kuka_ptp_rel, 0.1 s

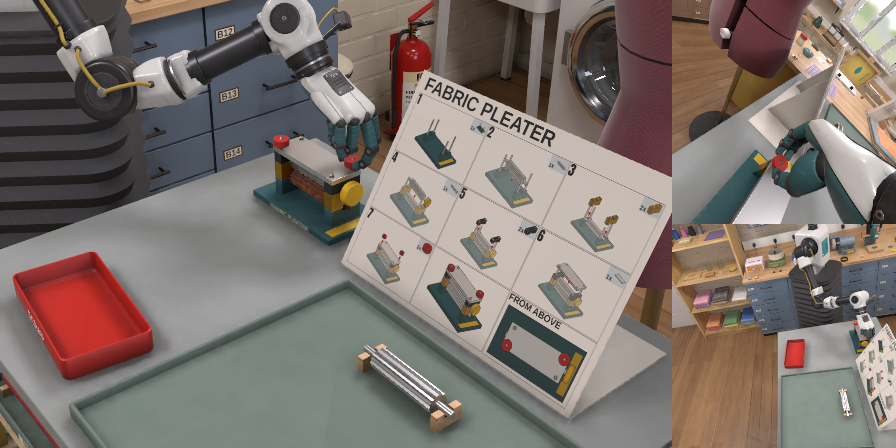R joints 24 19 92 -5 -87 39, 529 -415 115, 0 0 -100, 73 -68 0, 18, tips 15 32 124, 24 65 125, 6 65 125, -10 40 65, -21 40 58. Torso joints 427. Base. Camera 429 -1702 786, 5 85 -52, 100 -6 0

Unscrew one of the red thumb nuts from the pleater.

PTP_REL {A1 -1.41, A2 2.48, A3 1.78, A4 6.13, A5 2.12, A6 -5.58}
GRIP(2.2)
SET_thumb({thumb_x -0.1, thumb_y -3.1, thumb_z 1.6})
SET_middle({middle_x 0.1, middle_y 1.6, middle_z 0.7})
SET_ring({ring_x -0.5, ring_y 0.4, ring_z -1.3})
